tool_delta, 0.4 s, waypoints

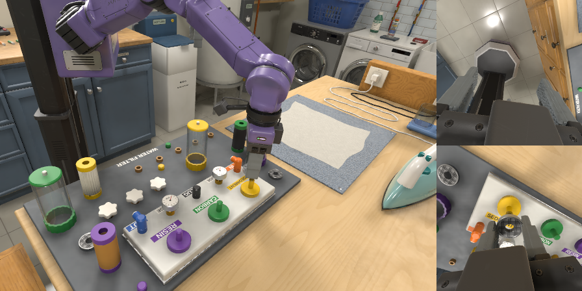R 111 392 499, -1 100 0, -8 0 -100, 38. L -61 262 1052, 0 100 0, 22 0 -98, 94. Base. Camera 509, 5 56 83, 100 -8 0

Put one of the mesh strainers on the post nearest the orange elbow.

R506502510500501500495 L500500500 B500500500
